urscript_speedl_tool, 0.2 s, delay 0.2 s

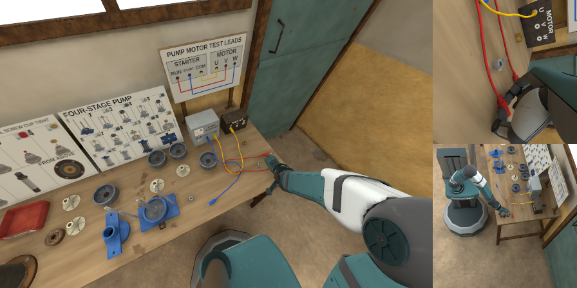R 290 667 305, 46 87 18, -37 1 93, 2, tips 18 33 106, 19 57 107, 7 43 71. Base. Head 70 56. Camera 667, 0 83 56, 100 0 0

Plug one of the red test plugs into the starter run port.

speedl(in_tool([-0.034, -0.049, -0.053, 0.05, 0.01, 0.06]), a=5)
rq_move(254)
set_thumb([0.000, 0.000, 0.000])
set_index([0.000, 0.000, 0.000])
set_middle([0.001, 0.000, -0.009])
set_base([0.000, 0.000, 0.00])
set_head([0.00, 0.00])
